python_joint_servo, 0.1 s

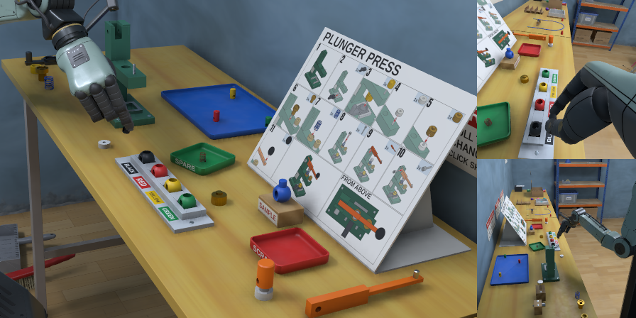R joints 84 2 104 -8 -61 53, 147 -562 103, 38 -28 -88, -60 -80 0, 1, tips 19 41 148, 22 68 150, 8 54 76, -13 51 68. Torso joints 732. Camera -740 -1565 623, 71 58 -40, 65 -75 6
arm.servo_j([1.468, 0.036, 1.809, -0.148, -1.070, 0.925])
arm.gripper.move(0.001)
arm.move_thumb(0.019, 0.041, 0.148)
arm.move_index(0.022, 0.068, 0.150)
arm.move_middle(0.008, 0.054, 0.076)
arm.move_ring(-0.013, 0.051, 0.068)
torso.move(0.732)

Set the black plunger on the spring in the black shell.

arm.servo_j([1.461, 0.041, 1.796, -0.158, -1.063, 0.936])
arm.gripper.move(0.000)
arm.move_thumb(0.020, 0.050, 0.145)
arm.move_index(0.023, 0.058, 0.147)
